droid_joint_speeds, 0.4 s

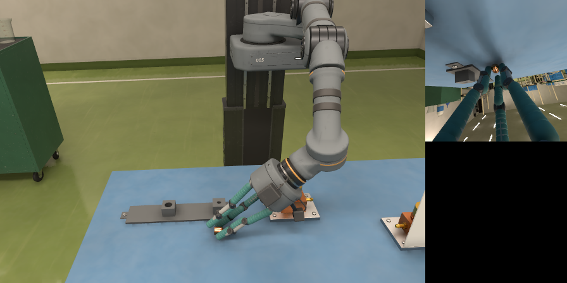R joints -49 60 91 47 -81 63 79, 622 -186 22, 0 -74 -67, 87 34 -37, 23. Torso joints 887. Base. Camera 1147 -201 554, -86 1 -50, 4 100 -3

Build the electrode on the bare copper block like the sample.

[-0.18, 0.19, -0.28, 0.24, -0.02, 0.00, -0.13, 0.90, 0.000, 0.000, 0.000, 0.000]
